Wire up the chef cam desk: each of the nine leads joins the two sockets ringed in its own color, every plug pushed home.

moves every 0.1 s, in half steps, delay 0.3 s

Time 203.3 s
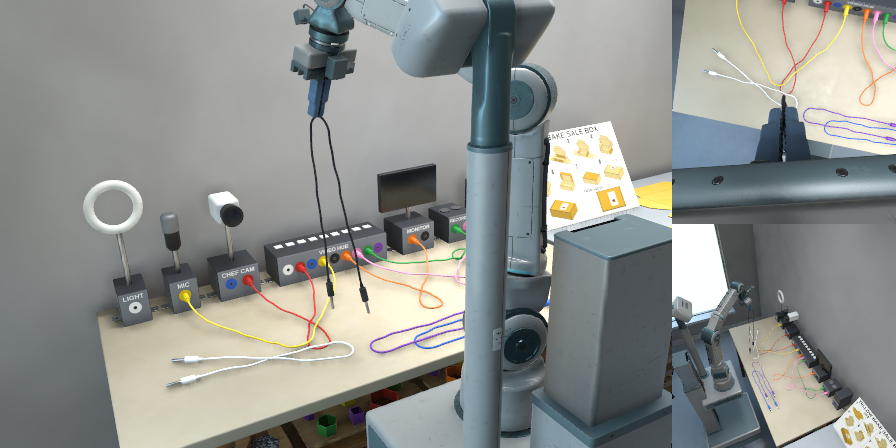C521 R488548524477594525575500566003e568537472

hold
hold
hold
hold
hold
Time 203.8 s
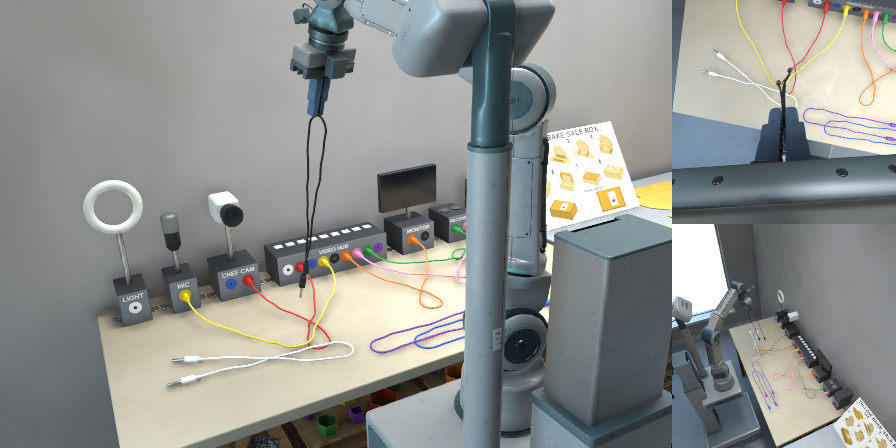C521 R488548524477594525575500566003e568537472

hold
hold
hold
hold
hold
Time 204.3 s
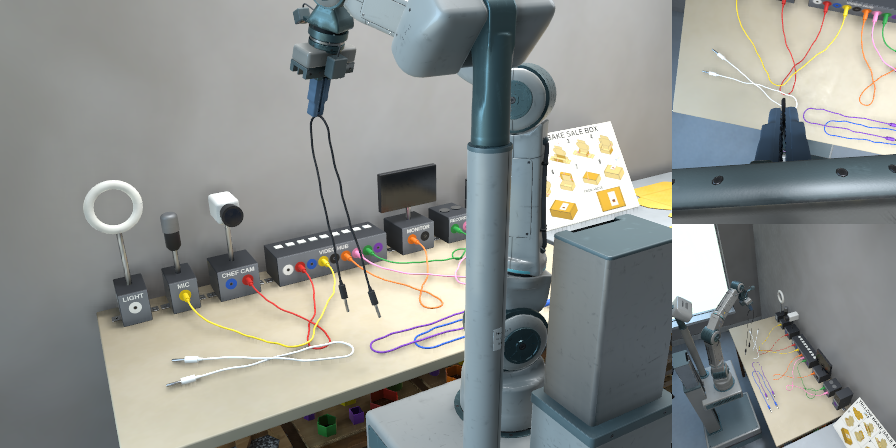C521 R488548524477594525575500566003e568537472

hold
hold
hold
hold
hold
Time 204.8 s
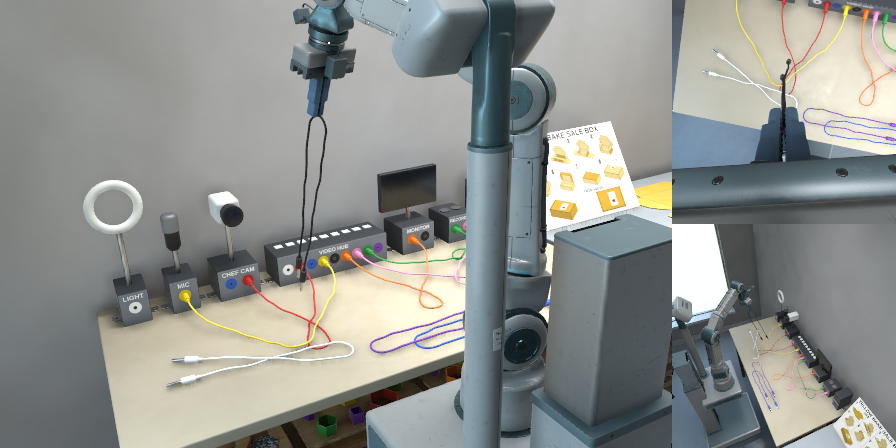C521 R488548524477594525575500566003e568537472

hold
hold
hold
hold
hold
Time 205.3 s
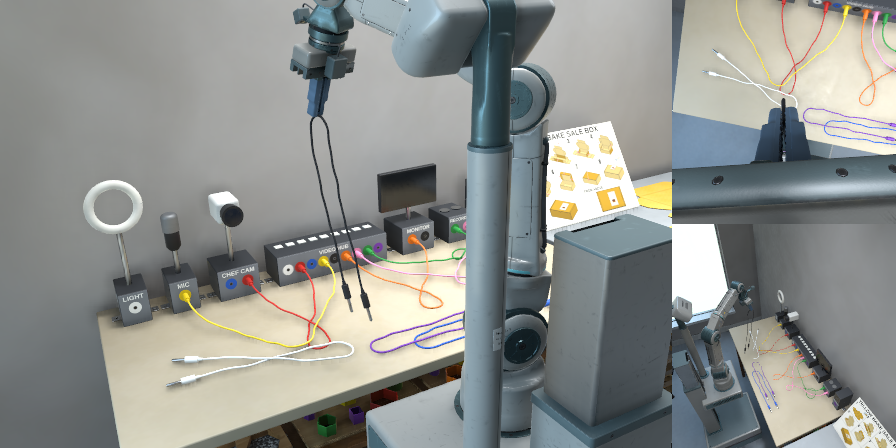C521 R488548524477594525575500566003e568537472

hold
hold
hold
hold
hold
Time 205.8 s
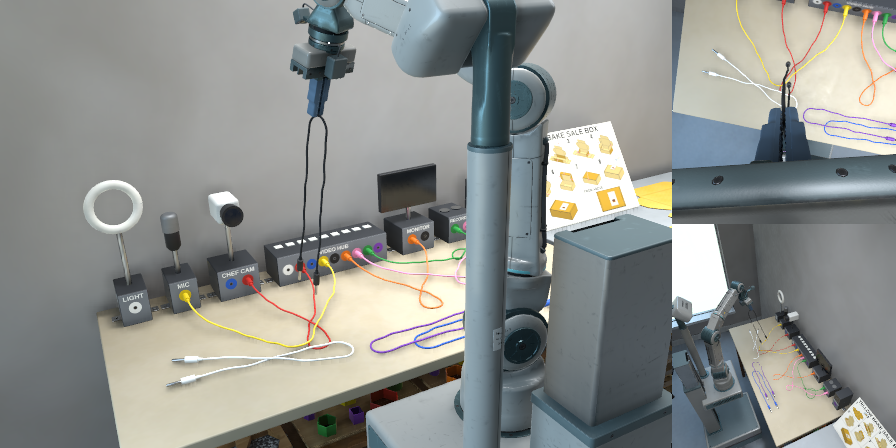C521 R488548524477594525575500566003e568537472

hold
hold
hold
hold
hold
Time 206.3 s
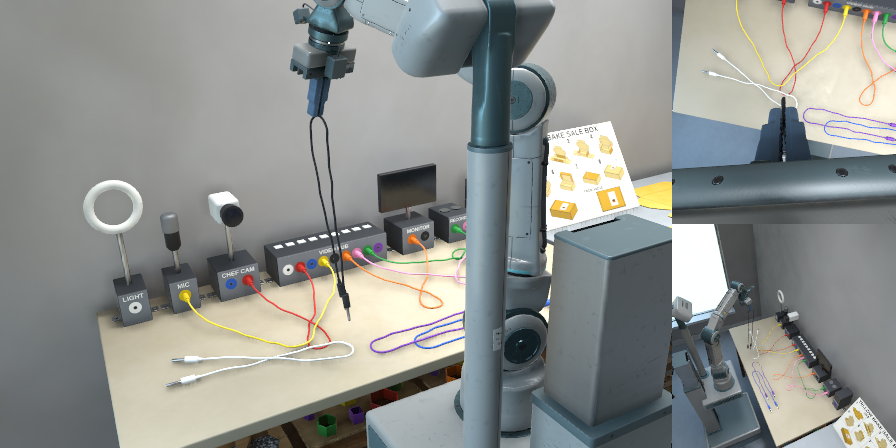C521 R488548524477594525575500566003e568537472

hold
hold
hold
hold
hold
